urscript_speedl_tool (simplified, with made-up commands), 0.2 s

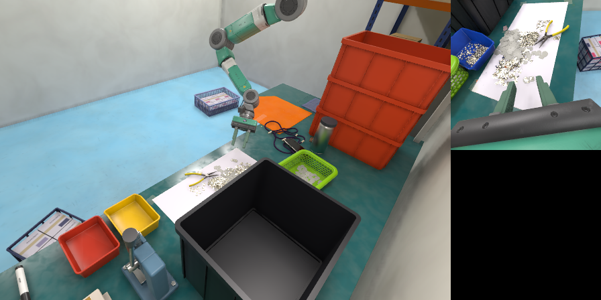R 116 645 830, -22 64 -73, -96 0 29, 40. Base. Camera 713, 5 63 77, 100 -9 0

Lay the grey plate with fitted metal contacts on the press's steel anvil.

speedl(in_tool([-0.012, 0.006, 0.000, -0.02, 0.01, 0.02]), a=5)
rq_move(163)
set_base([0.000, 0.000, 0.00])
